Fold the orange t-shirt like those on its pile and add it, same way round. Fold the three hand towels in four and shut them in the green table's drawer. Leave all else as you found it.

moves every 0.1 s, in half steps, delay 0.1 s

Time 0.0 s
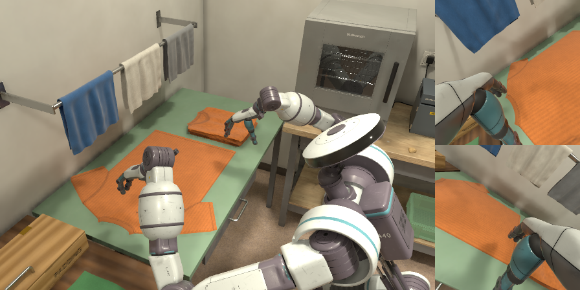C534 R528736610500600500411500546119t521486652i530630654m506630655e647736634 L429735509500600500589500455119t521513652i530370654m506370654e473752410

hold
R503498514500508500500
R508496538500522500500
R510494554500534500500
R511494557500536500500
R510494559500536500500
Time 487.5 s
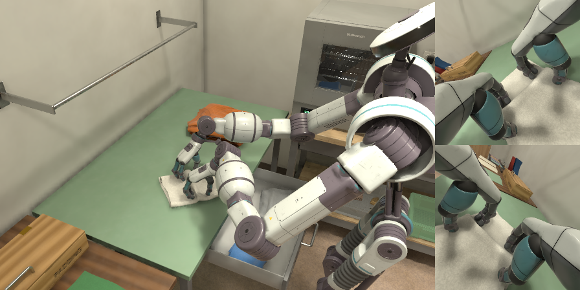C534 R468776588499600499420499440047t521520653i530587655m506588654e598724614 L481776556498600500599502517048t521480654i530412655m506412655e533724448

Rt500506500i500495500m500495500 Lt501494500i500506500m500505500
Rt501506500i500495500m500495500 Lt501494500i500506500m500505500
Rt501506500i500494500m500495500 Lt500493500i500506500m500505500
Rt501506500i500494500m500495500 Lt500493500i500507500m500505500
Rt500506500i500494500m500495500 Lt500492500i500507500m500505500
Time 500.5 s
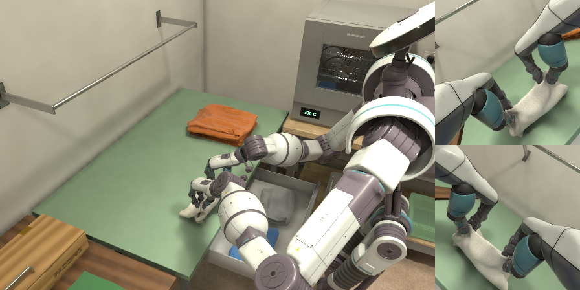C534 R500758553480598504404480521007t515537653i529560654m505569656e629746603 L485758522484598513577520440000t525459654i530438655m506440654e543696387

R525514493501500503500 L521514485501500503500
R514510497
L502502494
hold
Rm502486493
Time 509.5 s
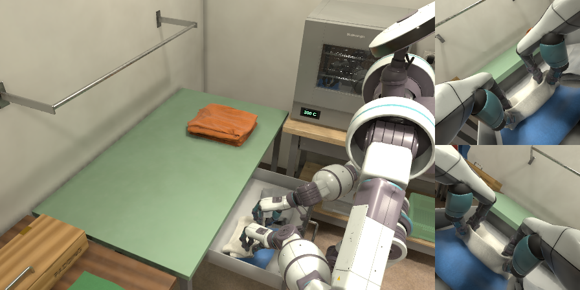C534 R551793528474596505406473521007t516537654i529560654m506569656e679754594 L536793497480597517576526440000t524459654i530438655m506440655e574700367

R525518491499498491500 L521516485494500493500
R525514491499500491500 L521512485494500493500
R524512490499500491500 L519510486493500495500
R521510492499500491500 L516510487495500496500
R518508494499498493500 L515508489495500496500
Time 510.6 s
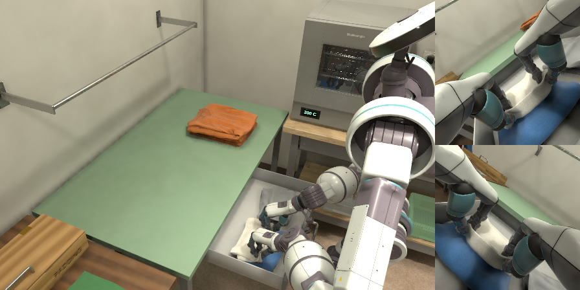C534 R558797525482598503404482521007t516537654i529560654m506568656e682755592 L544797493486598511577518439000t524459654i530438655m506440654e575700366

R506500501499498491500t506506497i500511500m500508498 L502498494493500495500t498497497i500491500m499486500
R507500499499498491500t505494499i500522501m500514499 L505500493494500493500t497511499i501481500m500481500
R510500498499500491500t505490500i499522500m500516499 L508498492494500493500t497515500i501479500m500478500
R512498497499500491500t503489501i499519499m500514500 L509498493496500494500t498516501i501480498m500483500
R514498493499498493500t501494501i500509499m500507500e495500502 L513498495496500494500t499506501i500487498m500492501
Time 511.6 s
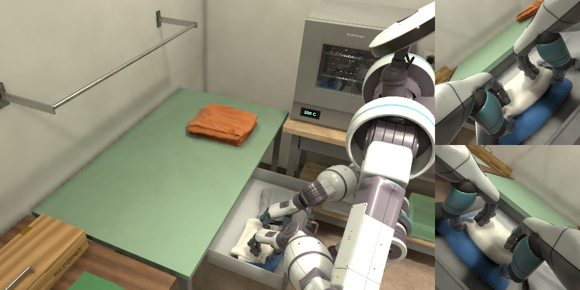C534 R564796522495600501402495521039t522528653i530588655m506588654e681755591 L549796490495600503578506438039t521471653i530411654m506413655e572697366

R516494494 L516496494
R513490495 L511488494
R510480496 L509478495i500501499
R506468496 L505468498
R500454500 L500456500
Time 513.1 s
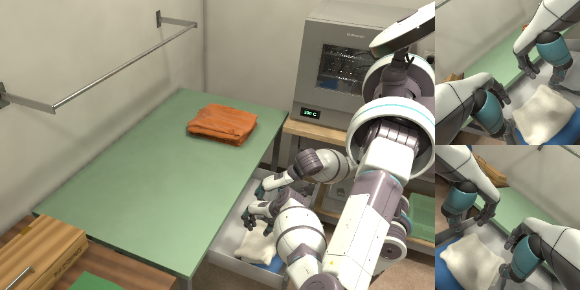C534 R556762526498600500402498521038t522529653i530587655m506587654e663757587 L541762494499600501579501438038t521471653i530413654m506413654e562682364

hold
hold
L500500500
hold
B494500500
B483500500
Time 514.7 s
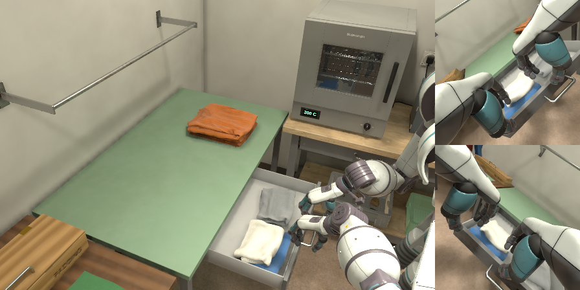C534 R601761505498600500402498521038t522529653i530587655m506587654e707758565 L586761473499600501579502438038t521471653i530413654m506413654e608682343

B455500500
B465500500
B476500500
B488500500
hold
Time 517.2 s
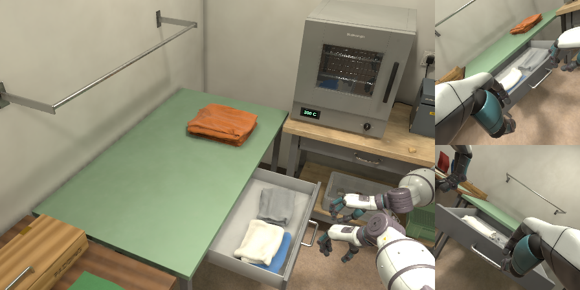C534 R627778525455588516417452529009t522541653i529568654m506574654e767744577 L607761464499600501579502438038t521471653i530413654m506413654e629682333

R502558551512508529500t500504500m500495500
R500558550512506527500t500504500m500495500e513496495
R499558549512508527500t500504500m500496500e499500497
R492554549511508526500t499504500m500497500
R486548542510506524500t499505500
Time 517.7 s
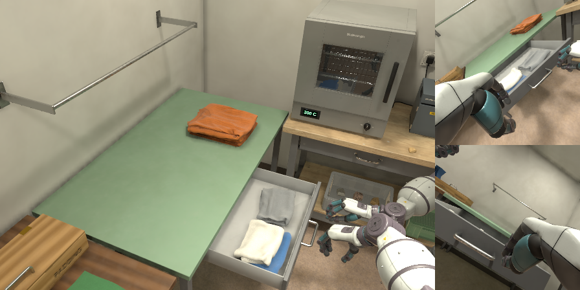C534 R627792539436572528434430528000t522547653i529565655m506566654e773742576 L607761464499600501579502438038t521471653i530413654m506413654e629682333

R474536537508504517500t500503499i500497499
R463526530504502510500t501511496i500491497m500496498
R472514519t502513495i500490496m500496498
Rt501506498i500495498m500498499
R500498500500500500500t500502500i500498499m500501501
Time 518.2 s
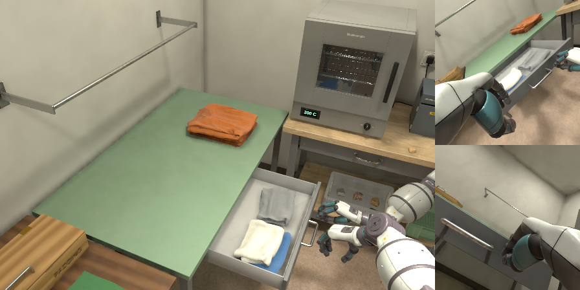C534 R620801548428560533445420526000t521551652i530564655m506562653e766745575 L607761464499600501579502438038t521471653i530413654m506413654e629682333

R503498499t500501500
Ri500498499
hold
hold
hold
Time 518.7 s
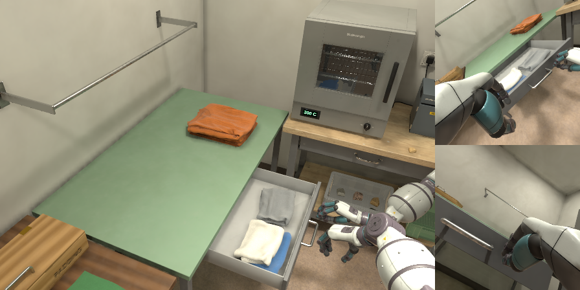C534 R620800548428560533445420526000t521550653i530565655m506563654e767745575 L607761464499600501579502438038t521471653i530413654m506413654e629682333

R498500499
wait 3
R495500502
R490500504
R486500507
R483500508
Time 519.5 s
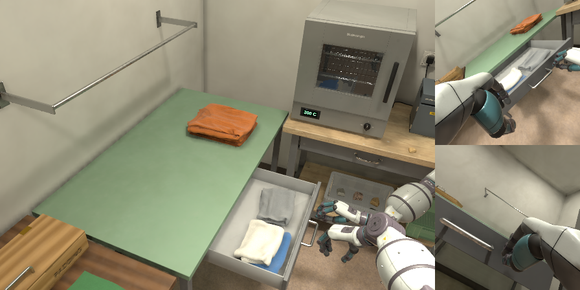C534 R619800548428560533445420526000t521550653i530565655m506563654e766745575 L607761464499600501579502438038t521471653i530413654m506413654e629682333

R481500509
R476500510
R470500513
R464498517
R456498522
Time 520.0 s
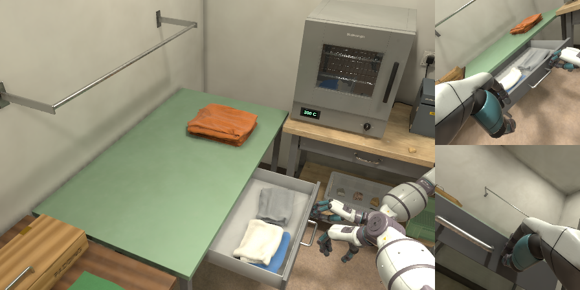C534 R613801551428560534446420526000t521550653i530565654m506562654e762746575 L607761464499600501579502438038t521471653i530413654m506413654e629682333

R449500524
R443500528
R437500530
R435500531e449508509
R432500532e446506510
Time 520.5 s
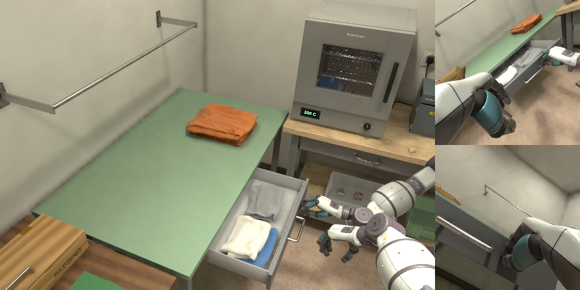C534 R600801557428560534446420526000t521550653i530564654m506561654e752749575 L607761464499600501579502438038t521471653i530413654m506413654e629682333

R431500534e445504507
R431498534
R432498532
R435500531
R435500531
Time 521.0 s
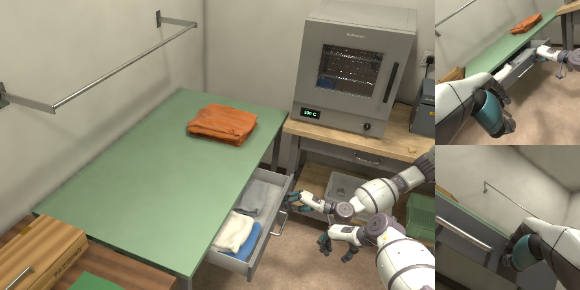C534 R582800566428560534446420526000t521550653i530564654m506561654e738750576 L607761464499600501579502438038t521471653i530413654m506413654e629682333

R433500530
R435500531
R437500532
R440500529
R443500528
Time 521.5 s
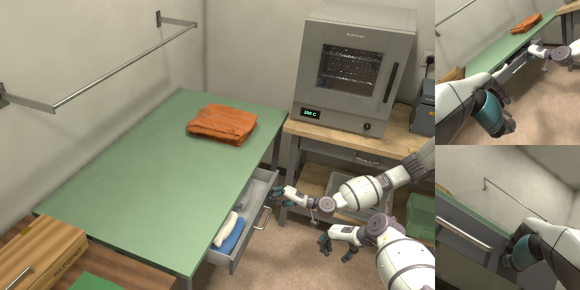C534 R565800574427560534446420526000t521550653i530564654m506561654e723750576 L607761464499600501579502438038t521471653i530413654m506413654e629682333

R446500525
R450500525e450490505
R455500520e454490506
R459500520
R465500516
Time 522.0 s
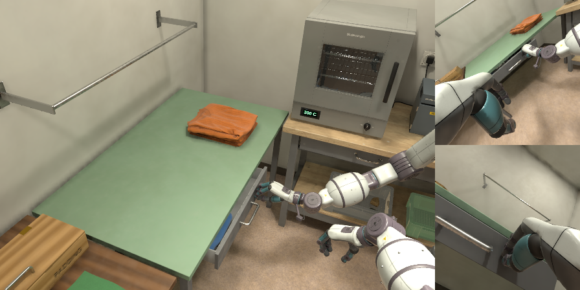C534 R552800580428560534446420526000t521550653i530564654m506561654e710748576 L607761464499600501579502438038t521471653i530413654m506413654e629682333

R470500513
R476500511
R479500508
R483500508
R487500505t501503499
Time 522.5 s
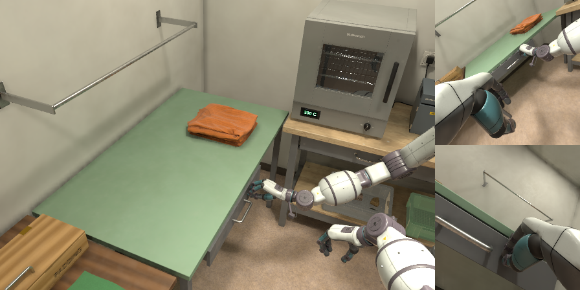C534 R544800583428560534446420526000t521550653i530564654m506561654e703747576 L607761464499600501579502438038t521471653i530413654m506413654e629682333

hold
R497500501
Rt500502499
hold
R499502502502500501500
R497506501505500504500
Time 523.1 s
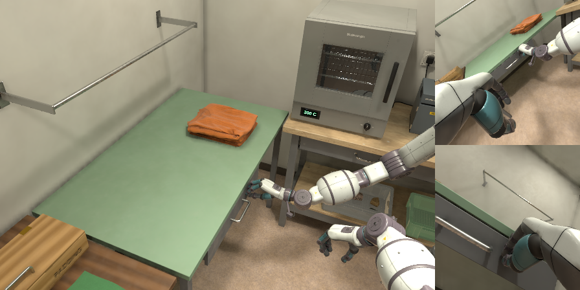C534 R542800584428560534446420526000t521549653i530564654m506561654e701746576 L607761464499600501579502438038t521471653i530413654m506413654e629682333

R497510503505500509500
R495512502505500513500
R492510503505500513500m500501500
R491510505505500513500
R491510505506500511500
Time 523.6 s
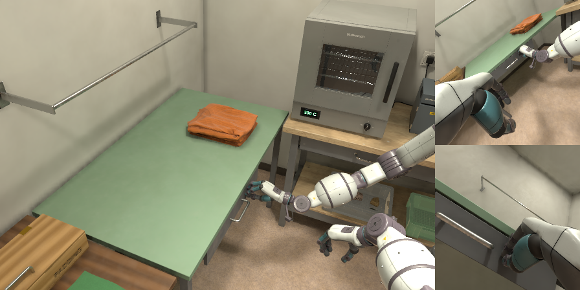C534 R542802585423552536453415522000t521549653i530563654m506563654e697746575 L607761464499600501579502438038t521471653i530413654m506413654e629682333

R490508504505500509500
R490504504502500505500
R490504502501500503500
R490502502
R490502504
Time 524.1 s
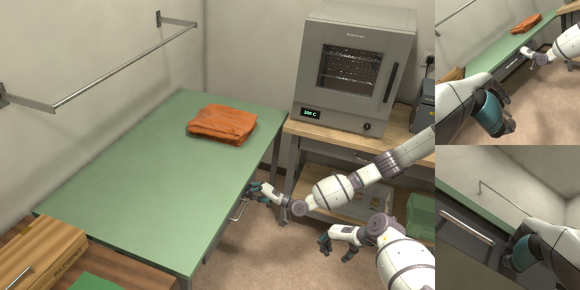C534 R540803586419545538459411519000t520549653i530563654m506563654e691744573 L607761464499600501579502438038t521471653i530413654m506413654e629682333

R489502506
Rt501503499i500502501
R490504504
Rt501503499
hold
R491504505t501502499i501504501m500502501 Lt500503500i500497500m500497500
R497504501t500487503i501520506m499517505 Lt500506500i500493500m500493500
R508502497t500461504i503545506m499545506 Lt500509500i500490500m500490500
R519500491t501447500i501561502m500560502 Lt500510500i500489500m500489500
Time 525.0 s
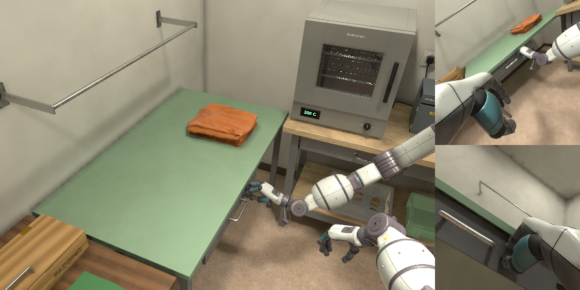C534 R540803586419545538459411519000t520545653i530562654m506564654e691744573 L607761464499600501579502438043t521474653i530410654m506410654e629682333

R525492487500500500500t501452495i502558497m500553499 Lt500511500i500489500m500489500
R532490485i500551492m501541496 Lt500512500i500489500m500489500
R540484482498500499500t500488497i498539487m501533495 Lt500512500i500489500m500489500
R551484478497500497500i498527490m501533492 Lt500512500i500489500m500489500
R557478479498500495500i499516494m500522493 Lt500511500i500490500m500489500
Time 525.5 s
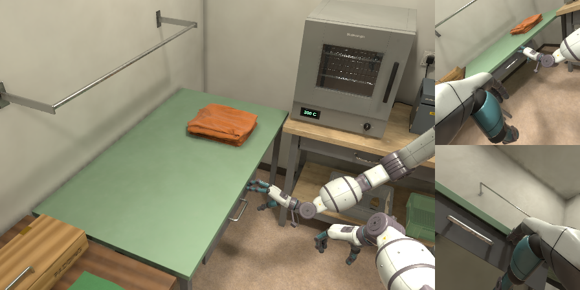C534 R549804581420547537457412520119t521486652i531626655m506627655e703747575 L606761464499600501579502438078t521491653i530393654m506393654e629682333

R561482478496500490500t501501500i500492503m499499500 Lt500511500i500490500m500490500
R556472485494500489500i500488505m499487504 Lt500511500i500490500m500490500
R551464487494500489500m499485505 Lt501511499i499493501m500489500
R551466487494498489500 Lt501508499i499495500m500491500
R551464487495498487500i500498501m500497501 Li500495499m500494500
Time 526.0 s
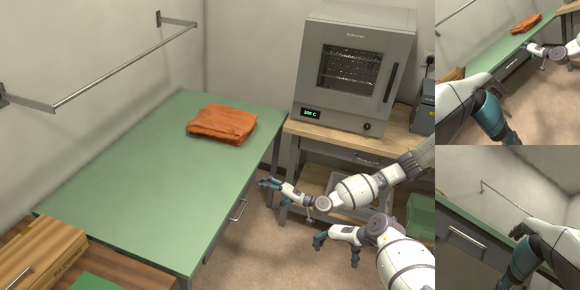C534 R563797577424554536451416524119t522486652i530633652m506635653e722749578 L607761464499600501579502438110t521507653i530377654m506377655e629682333

R551462487495500487500
R549460486495500487500
R546458489495500487500
R543454492493500486500
R540452493493500486500e532476537
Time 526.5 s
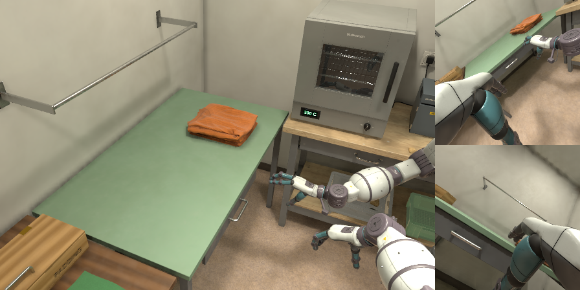C534 R578787572432567532440425528119t522487652i530630654m506631654e738747582 L607761464499600501579502438119t522513652i530371654m506370655e629682333

R540450493494500484500
R540452493494500484500
R535456493494500484500
R530462495495500487500
R523468497496500490500
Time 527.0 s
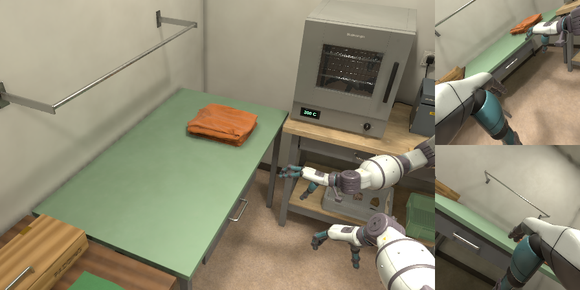C534 R588776570441576527431435532119t522487652i530630654m506631654e745740592 L607761464499600501579502438119t522513652i530371654m506370655e629682333

R519476497495500491500e502482525
R512482497496500494500
R509488499
hold
hold
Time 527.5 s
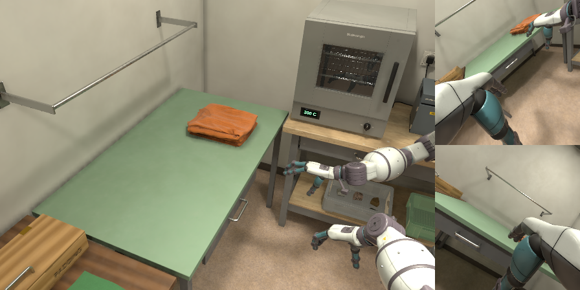C534 R594769569448582524426442535119t522487652i530630654m506631654e747737597 L607761464499600501579502438119t522513652i530371654m506370655e629682333

hold
hold
hold
hold
hold
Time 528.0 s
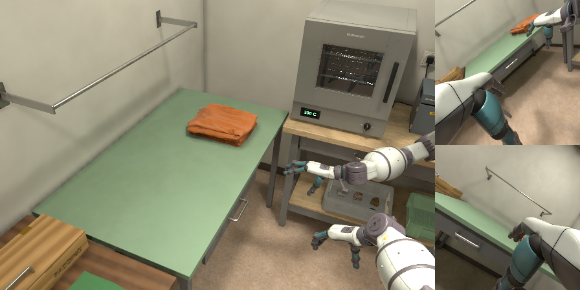C534 R594769569448582524426442535119t522487652i530630654m506631654e747737597 L607761464499600501579502438119t522513652i530371654m506370655e629682333

hold
hold
hold
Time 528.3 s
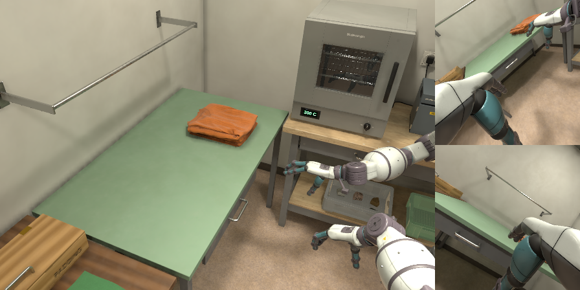C534 R594769569448582524426442534119t522487652i530630654m506631654e747737597 L607761464499600501579502438119t522513652i530371654m506370655e629682333

hold
hold
hold
hold
hold
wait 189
done
